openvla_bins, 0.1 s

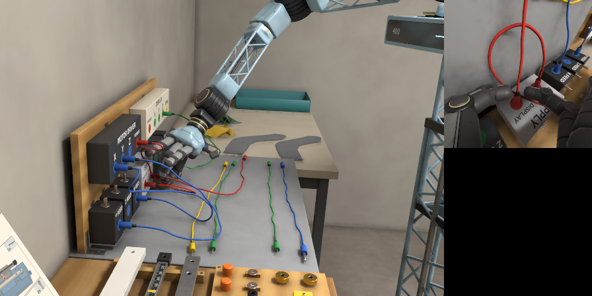R -167 89 1316, -49 80 -35, -4 -42 -91, 19, tips 0 -22 158, 30 125 157, 0 20 160, -30 126 156. Base. Camera 529, 4 -95 -30

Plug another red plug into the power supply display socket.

128 128 127 128 128 128 24 128 130 128 128 128 128 128 125 128 128 123 135 128 128 128
